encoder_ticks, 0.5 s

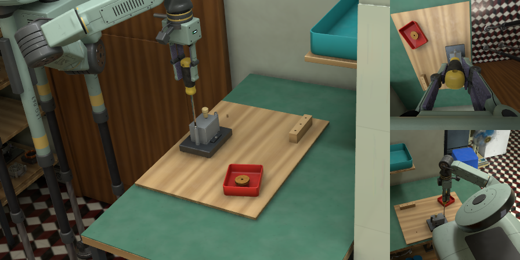R joints 69 118 -66 106 -56 102 145, 627 -45 261, 0 0 -100, -99 13 0, 31. Torso joints 610. Base. Camera 1503 -1284 1008, -49 70 -52, 85 52 -11
2833,3389,1297,3256,1411,3211,3693,31,610,0,0,2048

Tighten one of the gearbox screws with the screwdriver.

2799,3335,1337,3244,1374,3274,3438,0,611,0,0,2048
